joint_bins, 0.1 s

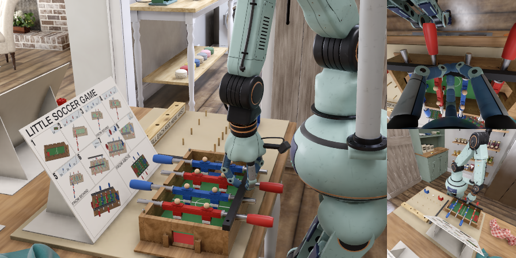R joints -55 31 131 -16 25 13, 188 265 102, -5 -16 -99, 53 83 -16, 7, tips 0 -8 143, 5 0 145, -20 9 145. Torso joints 315. Base. Camera 38 1245 661, 25 -89 -39, -96 -27 -2

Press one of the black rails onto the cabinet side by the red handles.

128 128 128 128 128 128 0 128 119 134 141 134 140 114 136 138 128 128 128 128
